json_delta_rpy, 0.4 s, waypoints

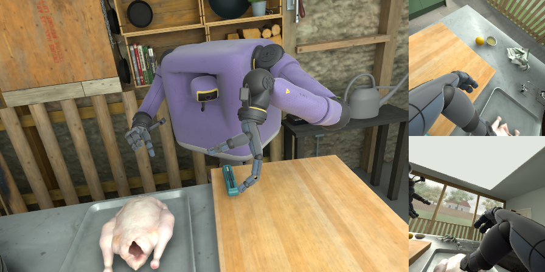R 511 44 1096, 39 76 -52, 70 13 71, 59, tips 17 3 106, 26 78 107, 7 78 107. L 553 395 1144, 68 -50 -53, 3 -71 70, 83, tips 17 11 104, 26 -92 107, 7 -92 107. Camera 967 707 1448, -69 -61 -39, -62 77 -11

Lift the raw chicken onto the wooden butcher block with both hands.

{"right": {"position": {"x": 37.6, "y": 4.3, "z": -64.2}, "rotation": {"roll": -13.2, "pitch": -15.6, "yaw": 5.5}, "thumb": {"thumb_x": 0.1, "thumb_y": 0.4, "thumb_z": 0.1}, "index": {"index_x": 0.0, "index_y": 0.2, "index_z": 0.0}, "middle": {"middle_x": 0.0, "middle_y": -0.4, "middle_z": 0.1}}, "left": {"position": {"x": 65.7, "y": -93.9, "z": -95.4}, "rotation": {"roll": -14.3, "pitch": 13.7, "yaw": 0.9}}}
